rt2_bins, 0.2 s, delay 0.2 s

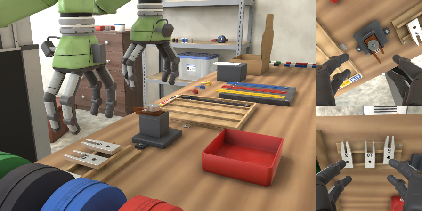R 408 -168 112, 0 0 -100, -1 100 0, 83, tips 18 -53 147, 18 46 147, -18 46 147, -18 -46 147. L 418 60 140, -1 1 -100, -55 -83 0, 85, tips 18 54 147, 18 -47 147, -18 -47 147, -18 47 147. Base. Camera 779 -559 289, -46 84 -29, 88 48 -1

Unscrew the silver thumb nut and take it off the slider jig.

0 128 128 128 128 128 128 145 128 132 128 128 124 128 128 124 128 128 132 128 132 124 123 128 128 114 143 128 123 128 128 133 128 128 133 128 128 123 128 128 128 128
